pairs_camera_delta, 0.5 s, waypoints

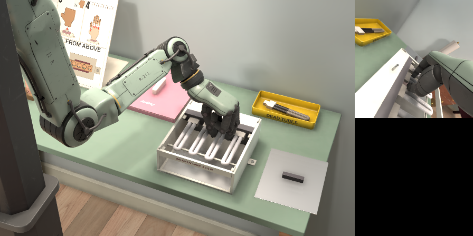R 119 42 1431, 5 86 51, 92 16 -36, 10, tips 22 36 149, 21 75 150, 8 54 76, -13 51 68. Base. Camera 1017, 1 -77 -64

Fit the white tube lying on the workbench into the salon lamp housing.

position x=+0 y=-6 z=-6 rotation rx=-0.1 ry=+0.0 rz=+0.2 grip=+2 thumb thumb_x=+0 thumb_y=-1 thumb_z=+0 index index_x=+0 index_y=+1 index_z=+0 middle middle_x=-1 middle_y=+0 middle_z=+0 ring ring_x=+0 ring_y=+0 ring_z=+0 | base forward=+0 left=+0 turn_left=+0.0
